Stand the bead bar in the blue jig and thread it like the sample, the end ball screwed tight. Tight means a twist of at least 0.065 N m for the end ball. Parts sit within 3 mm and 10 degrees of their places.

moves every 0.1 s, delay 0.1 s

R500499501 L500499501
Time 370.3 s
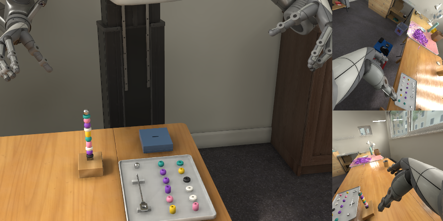C525 R418592515557567452453479414104t509490633i525612635m507613635r489613631e333538606 L572573501426559468439460568104t509510633i525388635m507387635r489387631e609580608

B500502498
B501506493
B502513486
B503520478
L503500502 B505527470
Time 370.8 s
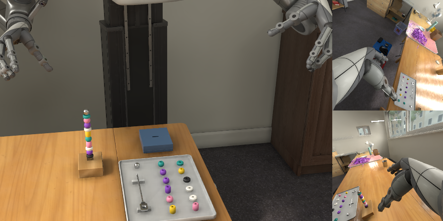C525 R417593517556567451450480416104t509490633i525612635m507613635r489613631e335538610 L571573499425559470441460570104t509510633i525388635m507387635r489387631e610579606

B506533463
B507538456
B508544450
B510549444
B511554439
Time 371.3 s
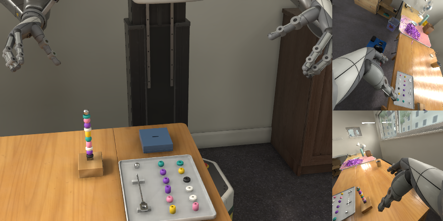C525 R419592533546567442437479425104t509490633i525612635m507613635r489613631e354538640 L567573489421559483453460579104t509510633i525388635m507387635r489387631e624579587

B512559433
B513563429
B515567424
B516570421
B516572418
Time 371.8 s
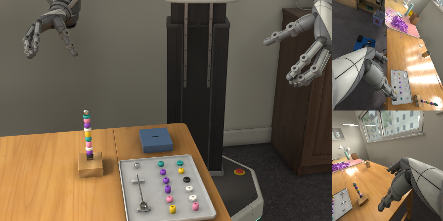C525 R426592556530567432420479444104t509490633i525612635m507613635r489613631e390538676 L558573475419559504475460588104t509510633i525388635m507387635r489387631e638579555

B516573416
B517574415
B517576414
B517575415
B517574415
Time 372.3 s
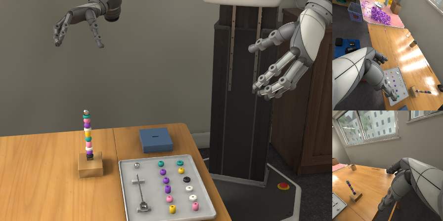C525 R439592578510567427407479468104t509490633i525612635m507613635r489613631e432538700 L544573464423559526500460592104t509510633i525388635m507387635r489387631e643579523

B517573416
B516572418
B515569421
B514567425
B513563428
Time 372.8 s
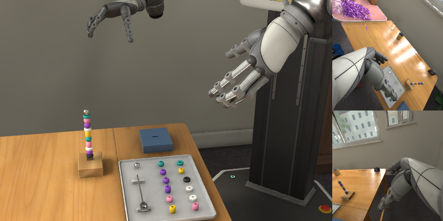C525 R459592596488567427402479496104t509490633i525612635m507613635r489613631e489538715 L527573456434559547527460587104t509510633i525388635m507387635r489387631e638579483

B513560432
B512555437
B510551443
B508545449
B507539456
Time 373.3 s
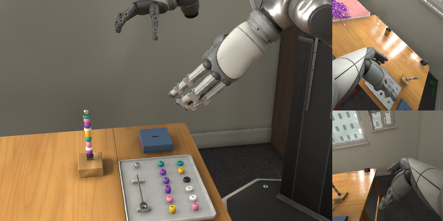C525 R478592605472567431404479519104t509490633i525612635m507613635r489613631e536538714 L512573453447559561546460579104t509510633i525388635m507387635r489387631e626579454

B506533462
B505527470
B504521477
B503514484
B501507491
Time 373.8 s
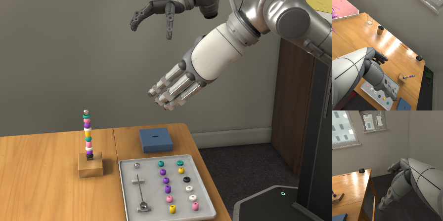C525 R488592608464567435407479530104t509490633i525612635m507613635r489613631e561538709 L504573454454559567555460573104t509510633i525388635m507387635r489387631e617579440

hold
hold
hold
hold
hold
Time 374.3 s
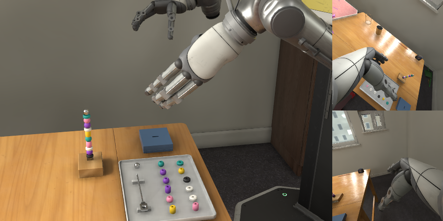C525 R489592609464567435407479531104t509490633i525612635m507613635r489613631e563538709 L504573454455559567556460573104t509510633i525388635m507387635r489387631e616579438

hold
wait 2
Li499500500m500502500
Li497500500m499521498r499511501
Li494500500m498547484r499545493
Li493500500m500559458r500564468
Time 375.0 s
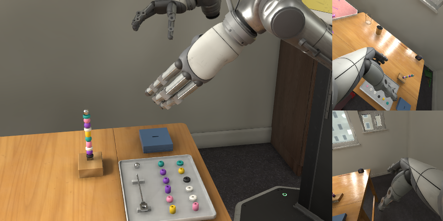C525 R489592609464567435407479531104t509490633i525612635m507613635r489613631e563538709 L504573454455559567556460573104t509510633i524387635m506393635r488389632e616579438

Lm501543454r501555443
Li497500500m502519466r502526449
hold
Lm500501493
Lm500500495r500500497
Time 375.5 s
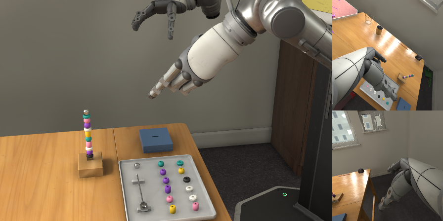C525 R489592609464567435407479531104t509490633i525612635m507613635r489613631e563538709 L504573454455559567556460573073t509510633i517388634m507453585r489457574e616579438

Ri499500500m500498500
Ri497500500m499479498r500489501
Ri494500500m498453484r499455493
Ri493500499m500441458r499437468
Rm501457454r500445443
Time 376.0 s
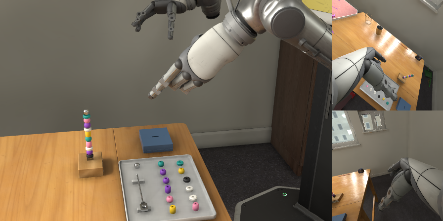C525 R489592609464567435407479531095t509490633i522612635m505590632r488597632e563538709 L504573454455559567556460573074t509510633i516388634m506453581r489457571e616579438

Rm502481466r501474449
Rr501494475
Rm500499493r501499493
Rm500500495r501501497
hold
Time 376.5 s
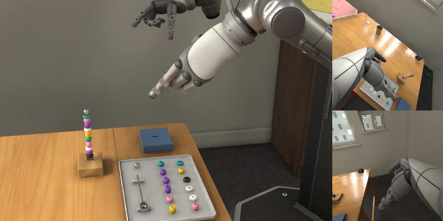C525 R489592609464567435407479531073t509490633i517612634m507547584r489543575e563538709 L504573454455559567556460573074t509510633i516388634m506453581r489457571e616579438

Rr500501498
hold
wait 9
R500499499t500502501i499498501 L501500501499501500500t500498501i500503501
R492496491500497496500t501506501i499491502e486499497 L497503505495505500500t501494501i500508501
R484493482499493492500t501509501i499487502e469487494 L492507509490510500500t502491501i500511501
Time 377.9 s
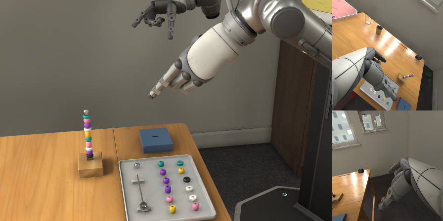C525 R489592608464567435407480530073t509491633i516612634m507547581r489544572e563538709 L504574455456560567557461573072t509509633i516389635m506453581r489457571e616579438

R481489475498490490500t501510500i500486500e458475491 L488509512487513499500t502490500i500511500
R483487471497488490500t501507500i500490499 L488509513486513499500t501493500i500510499
R489483469495487492500i500492496 L489508513486513499500i500510496
R494479469494486494500t500502499i500492493 L491508513486513500500t501498499i500510493
R499477470493486496500t501506499i500491490 L491508513486513500500t501494499i500510490
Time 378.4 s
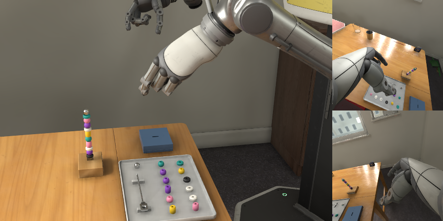C525 R481586594489567427401497512051t511502634i516592633m507547581r489544572e546528704 L498579461471575559572476565051t511498634i516408633m506453580r489457571e609576438

R501476471492485497500t502509496i501490491 L490509513487513499500t502491496i500510492
R503474472491485498500t502510493i501490495 L489509513487513499500t502490493i500510495
R504474474491486500500t502510490i501490498 L489509514487513499500t503490490i501510498
R505477479492489500500t502510492i500495500 L490509514486513500500t502490492i501510500e483495506
R505483485494492500500t502510495i500495500 L491508514486513500500t502490495i501510500
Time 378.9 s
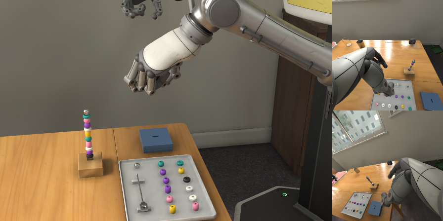C525 R483573578513555418401501485028t514517624i517575623m507547580r489544572e537525700 L492585468486589543587490549027t514483624i517426623m507453580r489457571e600570439

R504490492t501509498 L492508513486513500500t502491498i501505500
R503495497t501507499i500498500 L491507512487513499500i501505500
Rt501505500 L492507512487513499500t501495500i501504500
Rt499498499i500497499 L492507512487513499500t501495500i500504500
Rt500500499i501494498m500500497r500500497 L493508511486513500500t501492500
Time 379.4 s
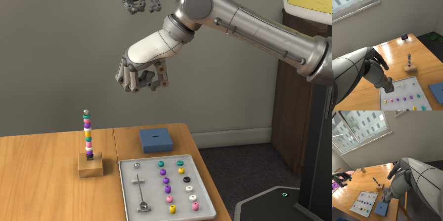C525 R484570576516553417402500481017t516527622i517573624m507547580r489544572e536525700 L487590473495597524595497531014t516473622i519433624m507454580r489457571e594567441

Rt500501500i500499500m500501500r500500499 L494507510487512500500t501495500
Rt500505500i500499500m500501500 L497504507492508500500t501495500
Rt500507499i500497499m500500498r500500498 Lt500499499i500502499
Rt500501500i500502500m500500501r500500501 Lt500496499i501505498m500499498r500499499
Lt500497500i500501500m500499500r500499500
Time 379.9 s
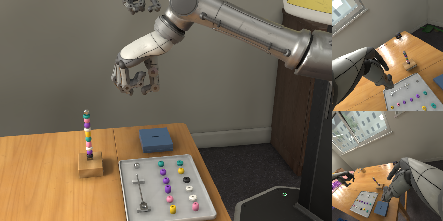C525 R484570576516553417402500481011t516531621i518569622m507547578r489544569e536526700 L485593476498599510599500517005t517466622i519436623m507453580r489457571e589564442

Lt500498500i500501500
Lt500500501i500498501r500500501
Lt500500501i500499500m500500501
R503498500 L502498500
Lt500499500
hold
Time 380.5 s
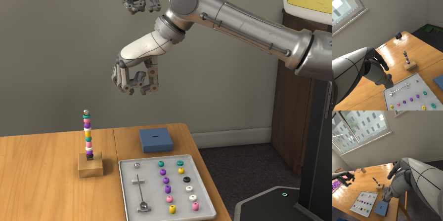C525 R484570576516553417402500481015t516529622i518573623m507547580r489544571e536526700 L485592476498599510598500517004t517464623i519435623m507453580r489456571e589564442

hold
hold
Le500487493
L502499500e499470485
Le499459482
Le497455484
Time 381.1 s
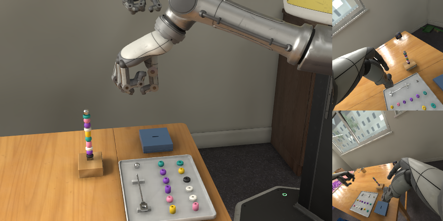C525 R484570576516553417402500481015t516529622i518573623m507547580r489544571e536526700 L485592476498600510598500517003t517463623i519435623m507453580r489456571e589554437

Le495455488
Le495456491
Le494458495
Le493458498
L502499500e490457502
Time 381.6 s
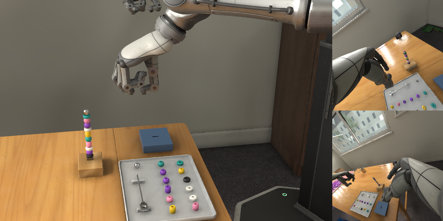C525 R484570576516553417402500481015t516529622i518573623m507547580r489544571e536526700 L485592476498599510598500518003t517463623i519435623m507453580r489456571e587531433

Le490457504
Le490459507
Le490469508
hold
hold
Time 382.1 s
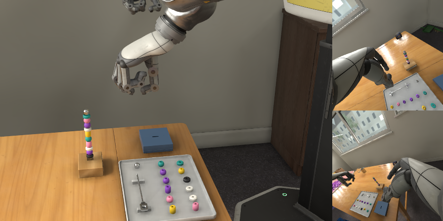C525 R484570576516553417402500481015t516529622i518573623m507547580r489544571e536526700 L485592476498599510598500518003t517463623i519435623m507453580r489456571e584514435

hold
R501499500 L502500499
R501503501e500508500 L501503500e499504501
R502509501e500514500 L501509500e499510501
R502515500e499518499 L501515501e499517501
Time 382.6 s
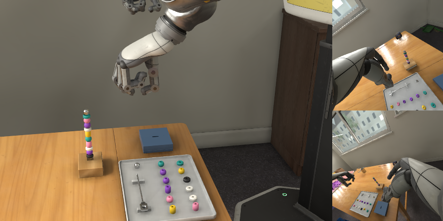C525 R484571576516553417402500481015t516529622i518573623m507547580r489544571e537527700 L485593475498599510598500518003t517463623i519435623m507453580r489456571e584514435

R501520499e498521499 L501520500e499522501
R501524499e498526499 L501525500e498526501
R501522500e499524499 L502523500e499524501
R502521500e499523499 L502521500e499523501
R502522500e498523499 L502521500e499524501
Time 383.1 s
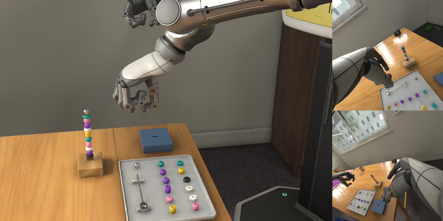C525 R484582576516553417402500481015t516529622i518573623m507547580r489544571e537538700 L485604476498599510598500518003t517463623i519435623m507453580r489456571e583524435

R502524500e498525499 L501524500e499526501
R501523500e498524499 L501524499e499526501
R501522500e498523499 L501523499e499525501
R501522500e498524499 L502522500e500525500
R502523500e499524499 L502522500e499526501
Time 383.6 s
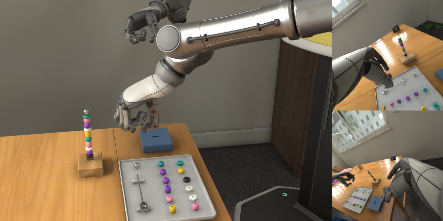C525 R484594576516553417402500481015t516529622i518573623m507547580r489544571e537550700 L485616475498599510598500518003t517463623i519435623m507453580r489456571e583536435

R502523500e498524499 L501523500e499526501
R502522500e498523499 L501522500e499525501
R501522500e498524499 L501523500e499525501
R501522500e498524499 L501523500e499525501
R501523500e498524499 L502523500e499526501
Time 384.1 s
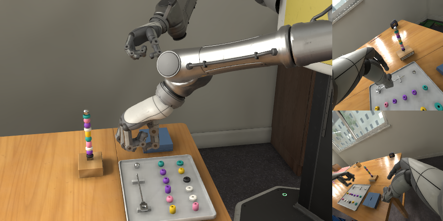C525 R484608576516553417402500481015t516529622i518573623m507547580r489544571e537566700 L485630476498599510598500518003t517463623i519435623m507453580r489456571e583551435

R501522500e498522499 L502522500e500525500
R502518500e499519499 L501518500e499522501
R502513500e499514500 L501513500e500519500
R501507500e499507499 L501507500e500512500
Le498506501
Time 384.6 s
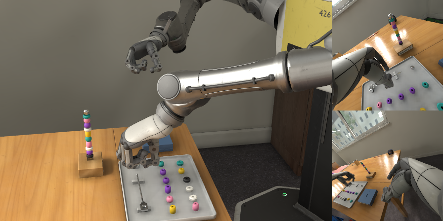C525 R484617576516553417402500481015t516529622i518573623m507547580r489544571e537574700 L485639476498599510598500518003t517463623i519435623m507453580r489456571e583560435

hold
R502499501
hold
hold
L501505499
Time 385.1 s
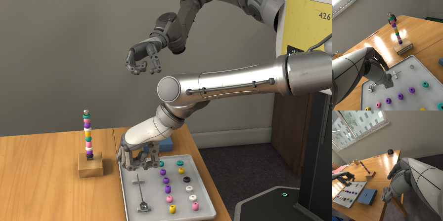C525 R484618576516553417402500481015t516529622i518573623m507547580r489544571e537574700 L485640476498599510598500518003t517463623i519435623m507453580r489456571e583561435

L500511498
L500515498
L500515498
L500514499
L500512499
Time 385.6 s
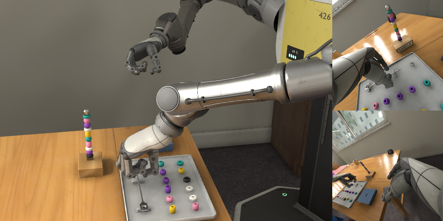C525 R484618576516553417402500481015t516529622i518573623m507547580r489544571e537574700 L485646475498599510598500518003t517463623i519435623m507453580r489456571e583565435

L501508499
hold
hold
hold
L501499500t501496500i500503500
Lt501494500i500504501
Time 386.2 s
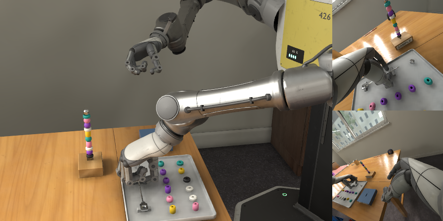C525 R484618576516553417402500481015t516529622i518573623m507547580r489544571e537574700 L485649475498599510598500518003t517463623i519435623m507453580r489456571e582567436

Li500504500
Lt501494500i500505500
Li501506500
hold
Lt500498499i500502499
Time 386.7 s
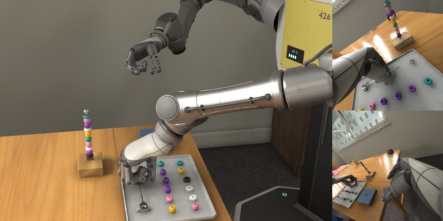C525 R484618576516553417402500481015t516529622i518573623m507547580r489544571e537574700 L485649475498599510598500518000t519456623i519441624m507453580r489456571e582567436

Lt501495498i501504497m500500498r500500498
Lt501494498m500500496r500500497
Lt501494498i501504498r500500497
Lm500500497r500500497
Lm500500497r500500497
L501498500m500500497
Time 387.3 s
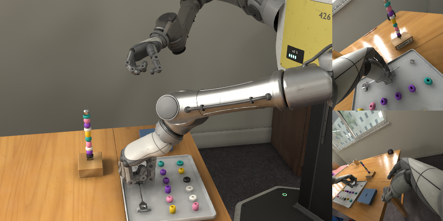C525 R484618576516553417402500481015t516529622i518573623m507547580r489544571e537574700 L485649475498599510598500518000t519454623i520443623m507453576r489456568e582567436

L501496500m500500497r500499498
L501488501
L501477501
L502470504503498501500t501494497i500505497m500500499r500499498
L504470509509495503500t501493497i501506497m500499498
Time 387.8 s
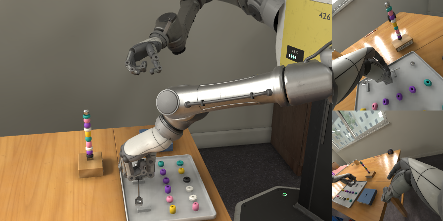C525 R484618576516553417402500481015t516529622i518573623m507547580r489544571e537574700 L485643475498599510598500518000t519454623i520442624m507453573r489455565e583563435

L505474513514492505500t501492496i501507496m500499497r500499497
L505476516516491506500
L506477517516491506500
R501499500 L506478517516491506500i501507497m500500498r500499498
L506478517516491506500
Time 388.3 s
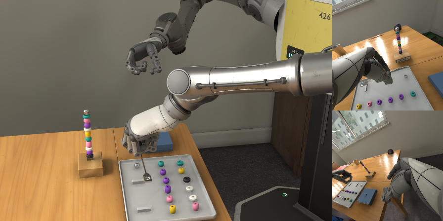C525 R484618576516553417402500481015t516529622i518573623m507547580r489544571e537574700 L486630483486593533595503532000t519454622i520443623m507452570r489454562e590562430

L506478518516491506500e510501494
L506478518516491506500e510502494
L506478518516491505500
L506479518517490505500
L507481519517490506500
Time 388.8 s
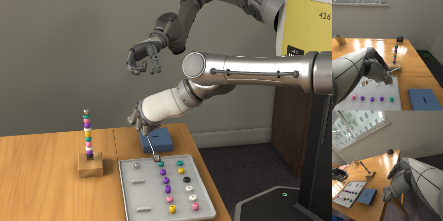C525 R484618576516553417402500481015t516529622i518573623m507547580r489544571e537574700 L487620492471580552588502547000t519454622i519443624m507452568r489453560e594563428

L507484519516492506500
L506488519516494506500
L505492519516499506500
L504496517516504506500
L503499516516508506500
